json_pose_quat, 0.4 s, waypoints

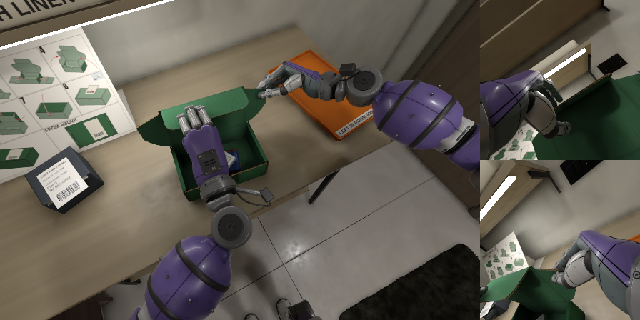R 583 -143 1066, 8 94 -34, 100 -8 1, 0, tips 16 38 124, 22 51 126, 5 51 124, -12 50 121. L 527 27 1089, 89 0 -45, -45 0 -89, 40, tips 15 -22 124, 21 -78 123, 4 -76 124, -12 -71 122. Base. Camera 213 61 1500, 44 -17 -88, -39 -92 -1
{"right": {"position": [0.583, -0.143, 1.066], "rotation": [0.386, -0.602, -0.556, -0.423], "gripper": 0.000, "thumb": [0.016, 0.038, 0.124], "index": [0.022, 0.051, 0.126], "middle": [0.005, 0.051, 0.124], "ring": [-0.012, 0.050, 0.121]}, "left": {"position": [0.527, 0.027, 1.089], "rotation": [0.369, -0.605, 0.601, -0.369], "gripper": 0.040, "thumb": [0.015, -0.022, 0.124], "index": [0.021, -0.078, 0.123], "middle": [0.004, -0.076, 0.124], "ring": [-0.012, -0.071, 0.122]}, "base": [0.000, 0.000, 0.000]}

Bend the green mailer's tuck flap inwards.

{"right": {"position": [0.583, -0.143, 1.065], "rotation": [0.386, -0.603, -0.556, -0.423], "thumb": [0.019, 0.065, 0.113], "index": [0.019, 0.034, 0.119], "middle": [0.005, 0.049, 0.123], "ring": [-0.011, 0.045, 0.119]}, "left": {"position": [0.515, 0.028, 1.129], "rotation": [0.307, -0.640, 0.635, -0.306], "gripper": 0.033, "index": [0.021, -0.070, 0.126], "middle": [0.004, -0.071, 0.125]}}
